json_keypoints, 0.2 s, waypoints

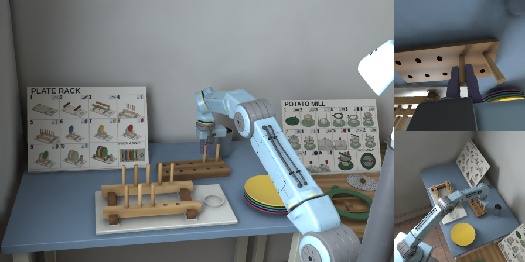R 653 -317 927, 0 0 -100, -51 -86 0, 10. Camera -153 886 1638, 52 -75 -40, -80 -60 6
{"arm": {"points": [653.0, -317.3, 1046.6, 660.7, -304.3, 926.6, 645.2, -330.5, 926.6]}}

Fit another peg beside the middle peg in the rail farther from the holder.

{"arm": {"points": [653.1, -317.4, 1048.6, 658.1, -308.8, 928.6, 647.9, -326.0, 928.6]}}
